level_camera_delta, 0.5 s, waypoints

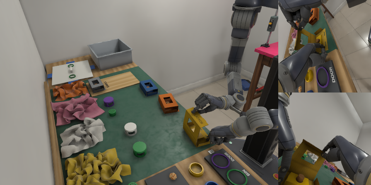R 214 585 686, -87 41 -26, -39 -91 -12, 0, tips 15 42 124, 16 55 126, 6 45 63, -10 42 56, -22 41 51. L 294 685 562, -12 98 -18, 60 -8 -80, 0, tips 33 -78 95, 29 -111 121, 5 -40 64, -10 -37 59, -22 -38 54. Base. Camera 1523, -4 56 83, 100 6 0

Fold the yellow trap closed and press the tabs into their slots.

R475530492504500489500t501509497i502487495m500500499r500501500l500501500 L502509499496500497500t500500500i501507502m500499500r500500500l500500500 B500500500
